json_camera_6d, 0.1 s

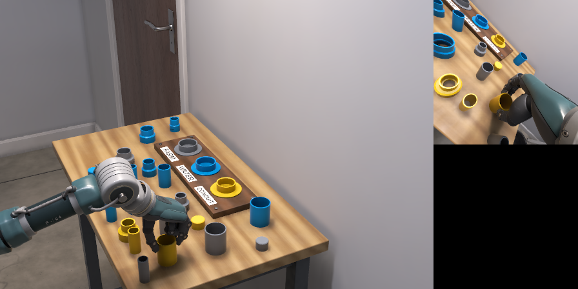R -108 205 1205, 1 88 47, 79 -29 54, 35, tips 15 22 124, 24 71 125, 6 72 126, -10 43 56, -22 42 51. Base. Camera 796, -1 -88 -47
{"arm": {"position": [-0.108, 0.205, 1.205], "rotation": [-0.614, -0.362, 0.701, 0.789, -0.294, 0.539], "gripper": 0.035, "thumb": [0.015, 0.022, 0.124], "index": [0.024, 0.071, 0.125], "middle": [0.006, 0.072, 0.126], "ring": [-0.010, 0.043, 0.056], "little": [-0.022, 0.042, 0.051]}, "base": [0.000, 0.000, 0.000]}

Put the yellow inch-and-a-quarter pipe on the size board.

{"arm": {"position": [-0.108, 0.202, 1.203], "rotation": [-0.614, -0.362, 0.701, 0.789, -0.295, 0.539], "gripper": 0.020, "thumb": [0.016, 0.038, 0.121], "index": [0.023, 0.065, 0.124], "middle": [0.006, 0.064, 0.123], "ring": [-0.010, 0.043, 0.056], "little": [-0.021, 0.041, 0.051]}, "base": [0.000, 0.000, 0.000]}
